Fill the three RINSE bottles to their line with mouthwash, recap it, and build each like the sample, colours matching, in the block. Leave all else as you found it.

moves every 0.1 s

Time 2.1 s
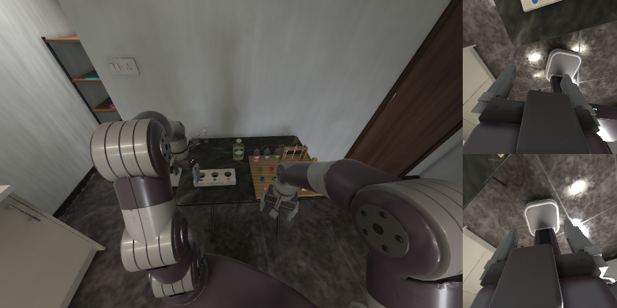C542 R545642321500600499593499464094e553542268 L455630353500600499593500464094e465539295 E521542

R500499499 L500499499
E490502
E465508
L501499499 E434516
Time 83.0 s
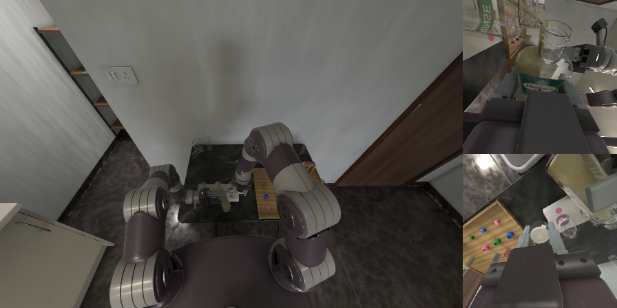C549 R516687345500600500405500532034e526567317 L496688338600500498500400497079e439620327 E494549

L500498500
hold
L501499499499500499500
L501499499
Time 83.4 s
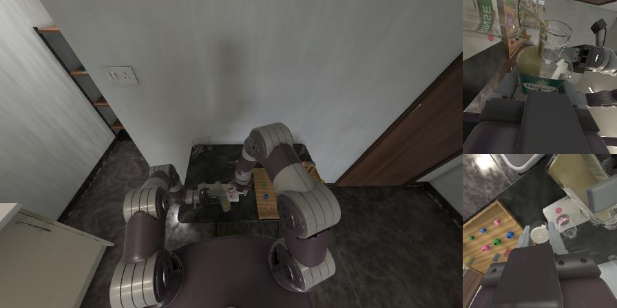C549 R516687345500600500405500532034e526567317 L496687338600500498499400498079e439621327 E494549

hold
L500499499
L500499499499500500500
hold
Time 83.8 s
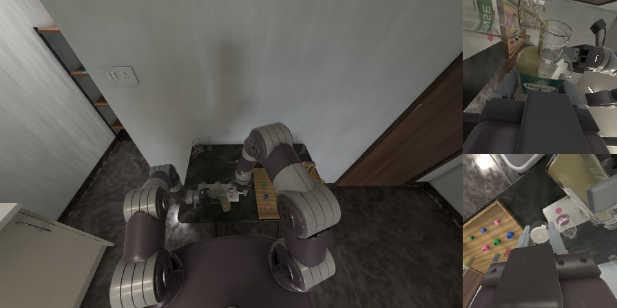C549 R516687345500600500405500532034e526567317 L496687338600499498499400498079e439621327 E494549

hold
hold
L501498499
L501498499499501500500
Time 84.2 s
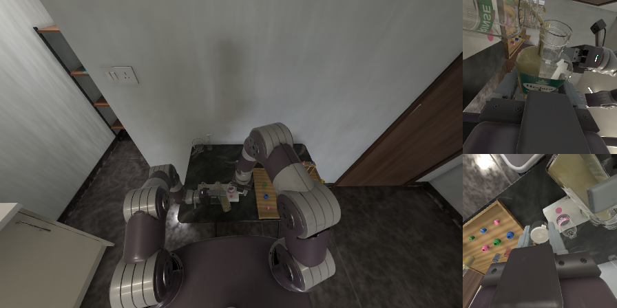C549 R516687345500600500405500532034e526567317 L496687338600500498500400498079e439620327 E494549

L500499499499501499500
L500499499499500499500
hold
hold
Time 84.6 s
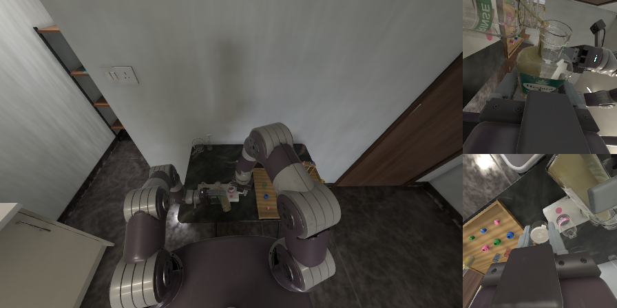C549 R516687345500600500405500532034e526567317 L496687338600499497499400499079e439621327 E494549

hold
L500499499
hold
hold
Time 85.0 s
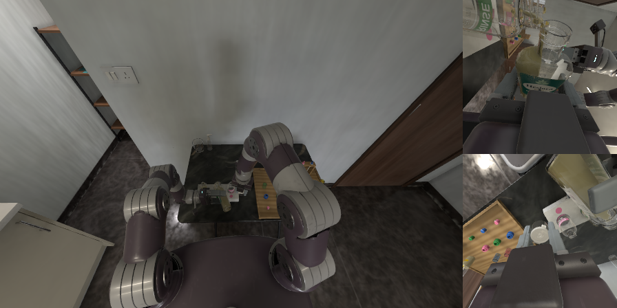C549 R516687345500600500405500532034e526567317 L496687338600499497499400499079e439621327 E494549

L500499500499500500500
L500498499498500500500
L500498499
L500499499499500499500
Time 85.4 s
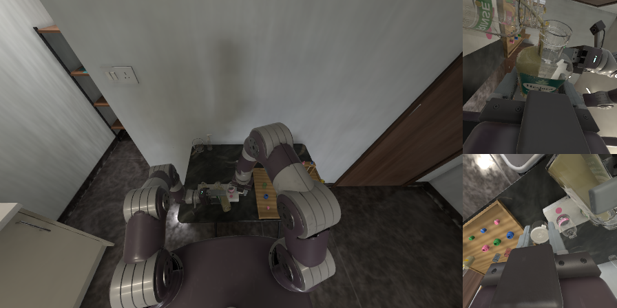C549 R516687345500600500405500532034e526567317 L496687338600499497499400501079e439620327 E494549

L500499499
hold
hold
L500499499499500500500
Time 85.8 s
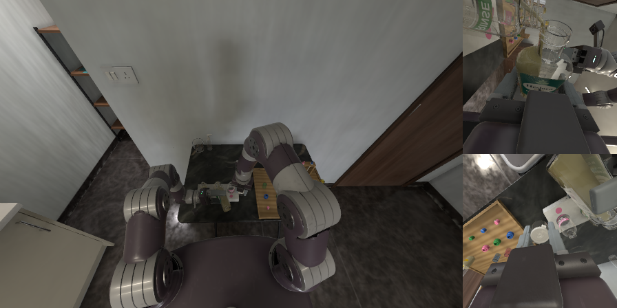C549 R516687345500600500405500532034e526567317 L495687338600498497498400501079e439621327 E494549

hold
hold
L501498499499500499500
hold
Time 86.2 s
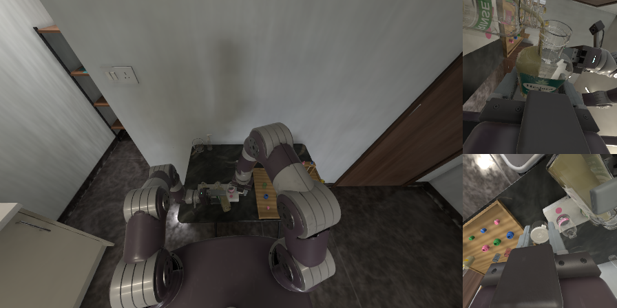C549 R516687345500600500405500532034e526567317 L496686338600498497498400502079e439621327 E494549

L500499499499500500500
L500499499499500500500
hold
hold
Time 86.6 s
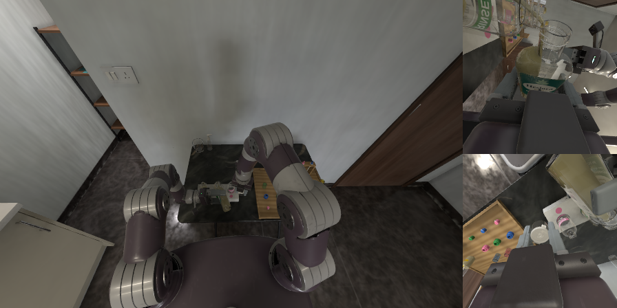C549 R516687345500600500405500532034e526567317 L496686338600498497498400502079e439620327 E494549

hold
hold
L500498499499500500500
L500498499498500499500
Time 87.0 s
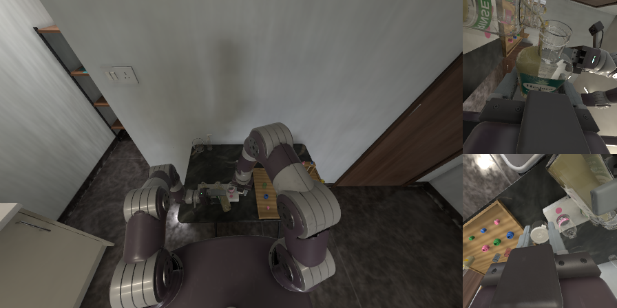C549 R516687345500600500405500532034e526567317 L496686338600498497498400503079e439620327 E494549

hold
hold
L500499500
L500499500499500500500
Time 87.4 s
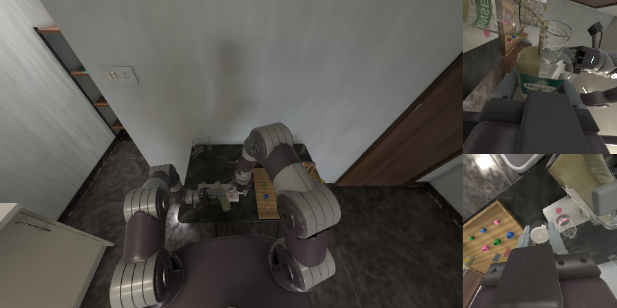C549 R516687345500600500405500532034e526567317 L495686338600497497497400503079e439621327 E494549

hold
L501499499
hold
L500498499498500499500
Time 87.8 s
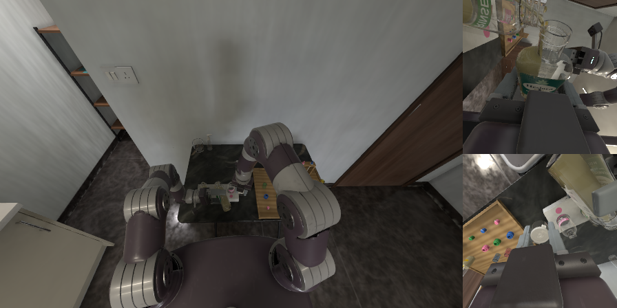C549 R516687345500600500405500532034e526567317 L496686338600497497497400504079e439620327 E494549

hold
L500501499501500500500
L501503499504500502500
L500504499505500502500
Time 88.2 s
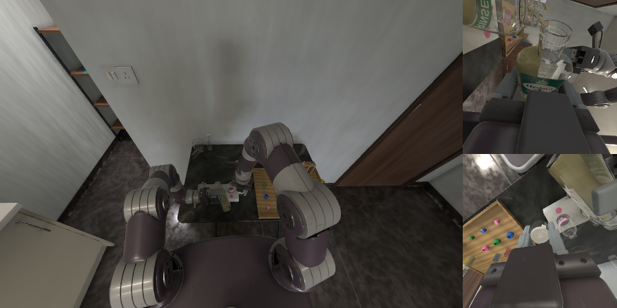C549 R516687345500600500405500532034e526567317 L495686338600497497497400503079e439621327 E494549

L500505500506500502500
L500505500506500503500
L501504499505499503500
L501502499
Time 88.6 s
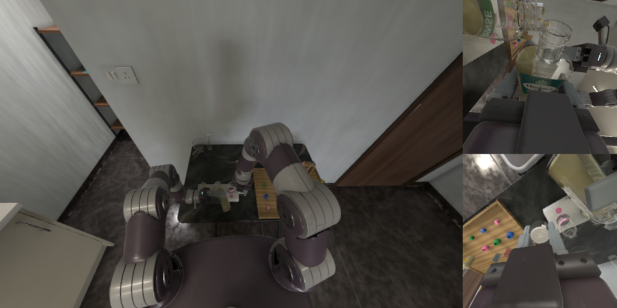C549 R516687345500600500405500532034e526567317 L495689338600502497502400493079e439621327 E494549

hold
hold
hold
hold
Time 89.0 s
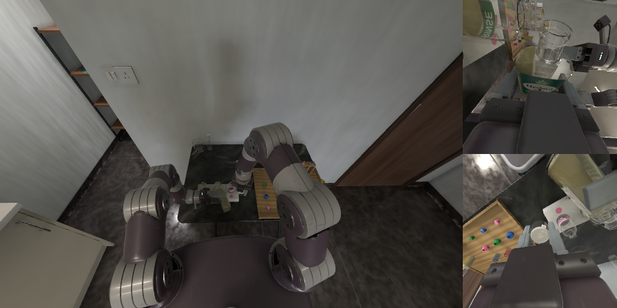C549 R516687345500600500405500532034e526567317 L496689338600502498502400492079e439620327 E494549

hold
hold
hold
hold
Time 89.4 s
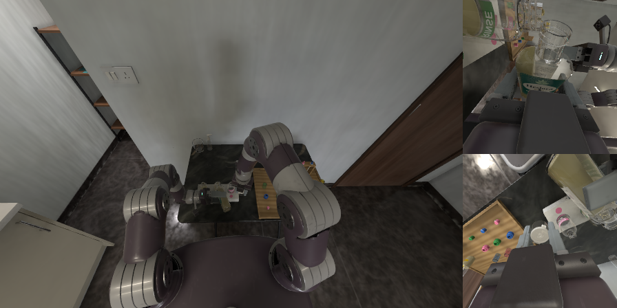C549 R516687345500600500405500532034e526567317 L496689338600502498502400492079e439620327 E494549

R500486501
R499472502 L502499499
R499460503 L512496498500500500500
R499455504 L523494498
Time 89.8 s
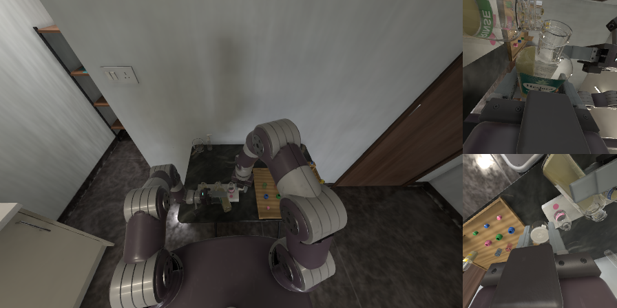C549 R516677346500600501405500532034e528560312 L498688338600502497502400492079e441620327 E494549

R500460504 L531496499501500500500
R500469502 L535499500502500500500
R500483501 L533501500
R500494500 L528501499501500500500
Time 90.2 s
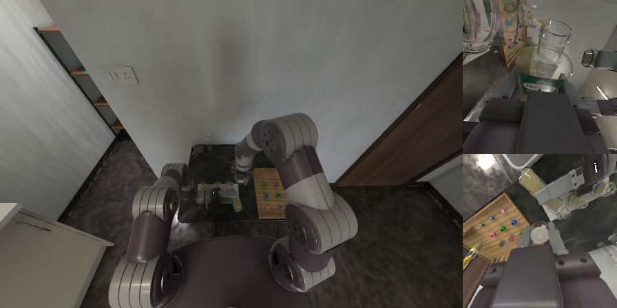C549 R515664348500600500405500532034e530552306 L511688338600502497502400491079e453619328 E494549

L516500500
R500499499 L505499500
hold
hold
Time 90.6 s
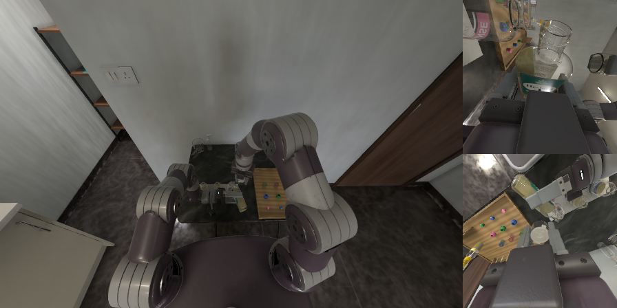C549 R515664348500600500405500532034e530552306 L516688338600503497502401490079e456620328 E494549

hold
hold
hold
hold
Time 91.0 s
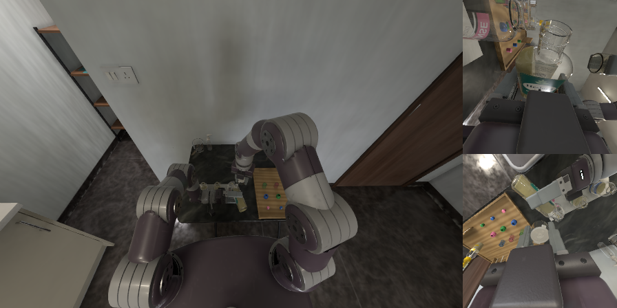C549 R515664348500600500405500532034e530552306 L515688338600503497502401490079e456620328 E494549

hold
hold
hold
hold
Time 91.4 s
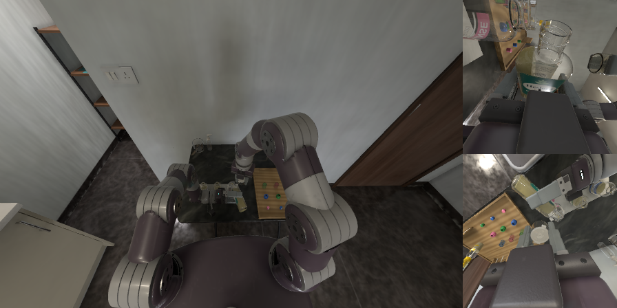C549 R515664348500600500405500532034e530552306 L516688338600503497502401490079e456620328 E494549

hold
R510506498 L499500500
R521514497 L498500500499499500500
R529522497
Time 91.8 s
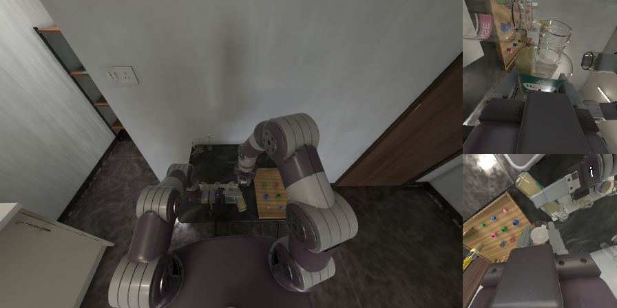C549 R518666348500600500405500532034e532554308 L515689339600502497502401490079e456620328 E494549

R532527497
R529533496
R524535496
R519531496
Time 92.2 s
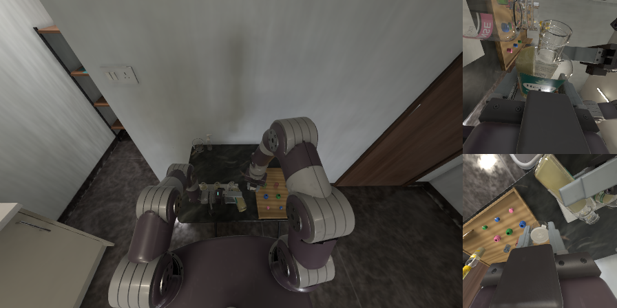C549 R532681346499600499405500532034e537561315 L515689339600503498503400491079e456620328 E494549

R513524497
R507513498
hold
hold
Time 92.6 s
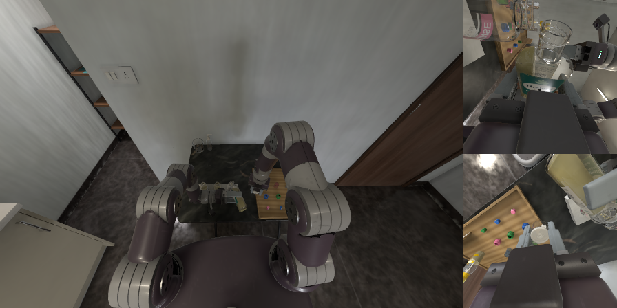C549 R535688346500600500405500532034e539566319 L515689338600503498502400491079e456620328 E494549

hold
R499499499
hold
hold
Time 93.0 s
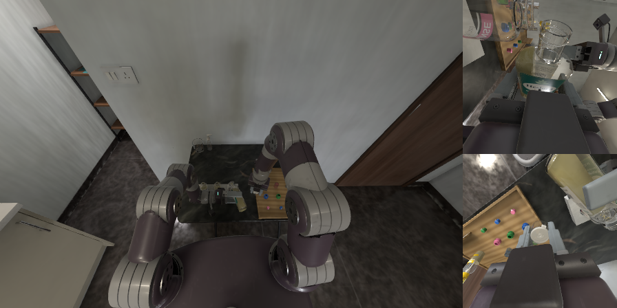C549 R535687346500600500405500532034e539566319 L515689338600503498502400491079e456620328 E494549

hold
hold
hold
R499499499
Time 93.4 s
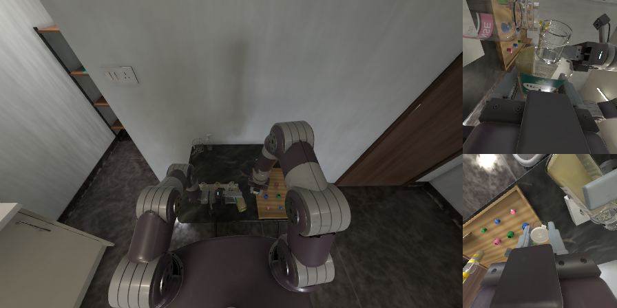C549 R535687346500600500405500532034e539566319 L515689338600503498502400491079e456620328 E494549

hold
hold
hold
L499498499498500499500
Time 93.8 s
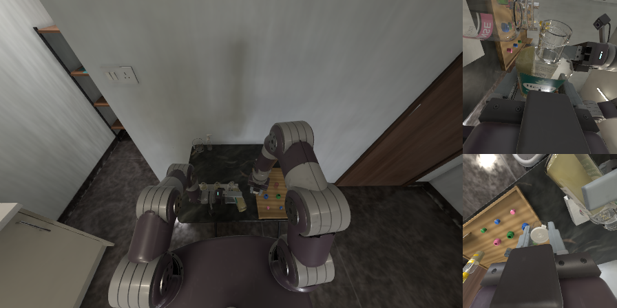C549 R535687346500600500405500532034e538566319 L515689338600503498502400491079e456620328 E494549

L499498499497500499500
L499497499497500499500
L499496499497500498500
L499496500496500498500
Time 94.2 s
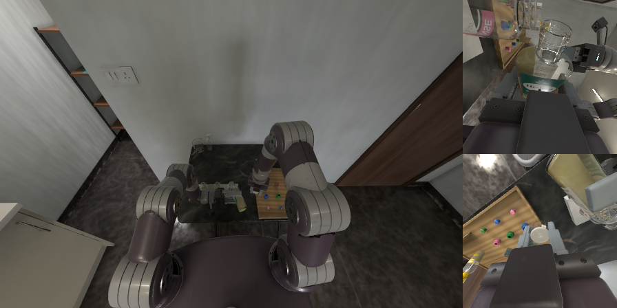C549 R535687346500600500405500532034e538566319 L515688339600501498500400496079e455620328 E494549

L500497500497500499500
L500497499497500499500
L500496499497500499500
L500496499497500499500
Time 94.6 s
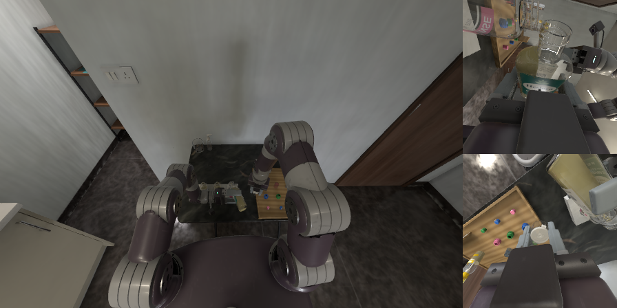C549 R535687346500600500405500532034e538566319 L515687339600499498499400500079e455620328 E494549

L500496499496500498500
L500496498497500498500
L500497498498500499500
hold
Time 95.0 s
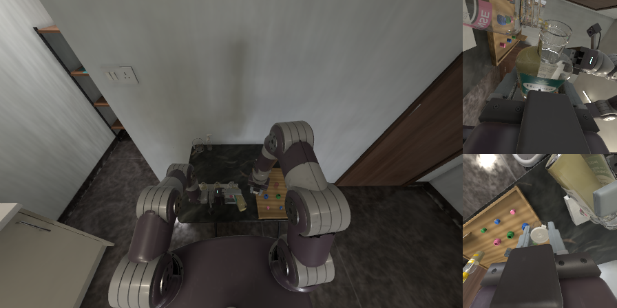C549 R535687346500600500405500532034e538566319 L515686338600497498497400505079e455620328 E494549

hold
hold
hold
L500498500499500499500
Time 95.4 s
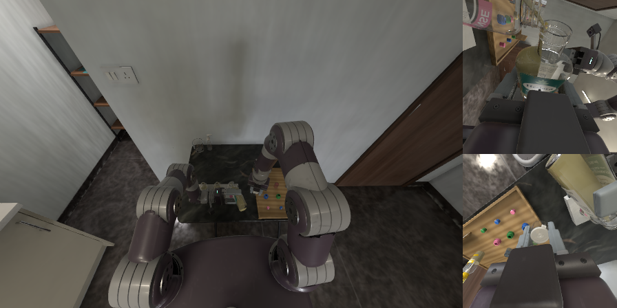C549 R535687346500600500405500532034e538566319 L515686338600497498497400506079e455620328 E494549

L500497500498500499500
hold
hold
hold
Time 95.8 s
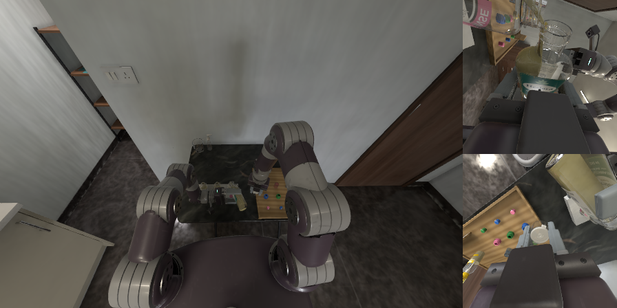C549 R535687346500600500405500532034e538566319 L515685339600496498496400507079e456620328 E494549

L500498499499500500500
hold
hold
L500499499500500499500
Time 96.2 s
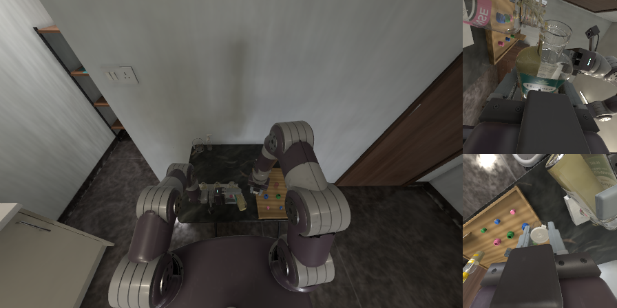C549 R535687346500600500405500532034e538566319 L515685339600496498496400508079e456620328 E494549

hold
hold
L500498499499500500500
hold
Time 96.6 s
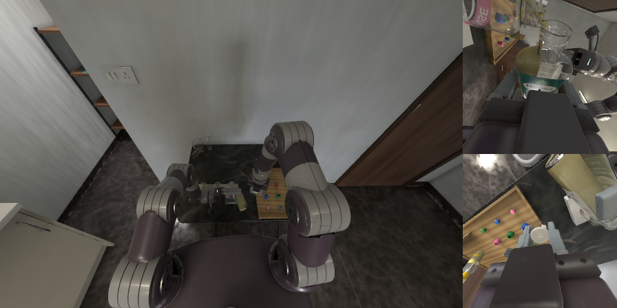C549 R535687346500600500405500532034e538566319 L515685339600496498496400509079e456620328 E494549

hold
hold
L499499499499500499500
hold
